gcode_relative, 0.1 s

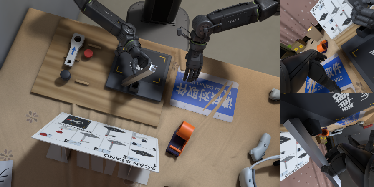R 610 -136 158, 91 -10 39, 24 91 -34, 16, tips 12 24 105, 19 51 105, 4 53 105, -10 42 100, -24 47 92. L 542 63 118, 0 0 -100, -100 0 0, 81, tips 13 10 103, 18 -89 104, 3 -90 105, -11 -90 102, -24 -88 86. Base. Camera 1013 -186 1164, -31 6 -95, -8 99 9

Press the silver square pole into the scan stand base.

T1 G91 G1 X-0.7 Y-0.8 Z-1.3 A0.0 B0.0 C0.0 S0.6
